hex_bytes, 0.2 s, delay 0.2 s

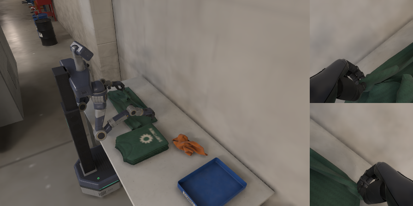R -45 1180 1420, 31 93 19, 80 -36 47, 0, tips 17 50 120, 19 61 126, 4 55 124, -12 52 121, -27 54 109. L -340 1144 1805, 37 91 20, -81 42 -42, 0, tips 17 -48 121, 22 -62 126, 4 -56 124, -12 -54 122, -28 -56 110. Base. Camera 1231, 0 59 81, 100 1 0

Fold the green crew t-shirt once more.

7FB7A68077CD7F37EEFFF8008008008008008008008008008008008008008008008108CE82182D7FF81DFED800800800800800800800800800800800800800800800800800800
